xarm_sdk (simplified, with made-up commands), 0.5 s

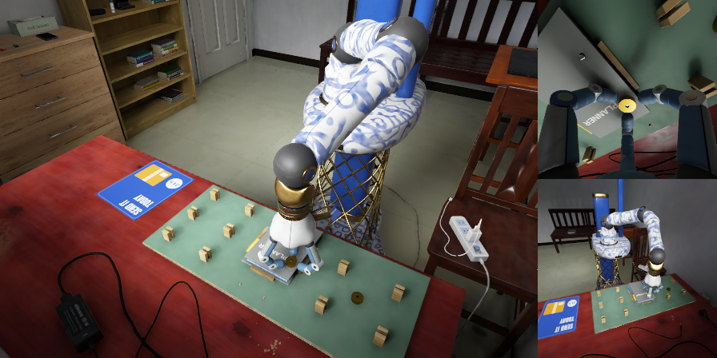R 619 114 793, 1 0 -100, 94 34 1, 33, tips 0 -25 133, 21 12 133, -21 12 133. Base. Camera 1037 323 1377, -67 -42 -61, -52 86 -2
arm.set_servo_cartesian([618.8, 114.1, 793.0, 179.5, -0.1, 109.8])
arm.set_gripper_position(198)
arm.move_thumb(0.0, -24.6, 132.9)
arm.move_index(21.2, 12.3, 132.5)
arm.move_middle(-21.3, 12.5, 132.6)
base.move(0.0, 0.0, 0.0)

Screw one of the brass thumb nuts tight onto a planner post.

arm.set_servo_cartesian([618.0, 113.6, 794.3, 179.8, 0.4, 172.8])
arm.set_gripper_position(199)
arm.move_thumb(0.0, -24.5, 133.0)
arm.move_index(21.1, 11.8, 132.5)
arm.move_middle(-20.9, 12.4, 132.8)
